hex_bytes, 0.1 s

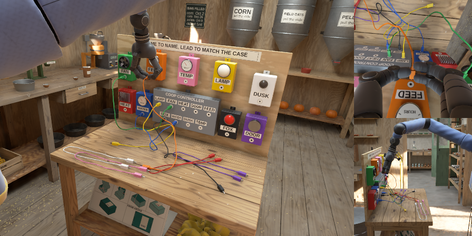R -119 244 1086, 11 95 29, -92 -1 38, 4, tips 0 -16 158, 15 10 159, -15 13 160. Base. Camera 542, 3 37 93, 100 -8 0

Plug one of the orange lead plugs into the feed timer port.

7F57FF803800800800FFF800800800800800800800800800800800800
